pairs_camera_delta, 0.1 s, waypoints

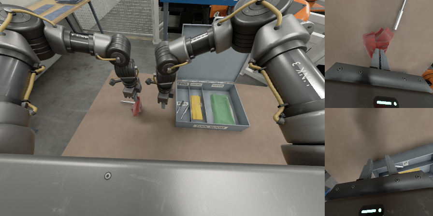R 10 -25 618, -1 53 85, 19 -83 52, 36. L -151 -53 633, 0 53 85, 19 -83 52, 2. Base. Head 2 58. Camera 1493, 0 -53 -85

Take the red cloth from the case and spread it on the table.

R: position x=+37 y=+9 z=-9 rotation rx=+0.1 ry=+0.3 rz=+0.2 | L: position x=+9 y=-19 z=-30 rotation rx=+0.0 ry=+0.3 rz=+0.3 grip=-2 | base forward=+0 left=+0 turn_left=+0.0 | head pan=+0.1 tilt=+0.0
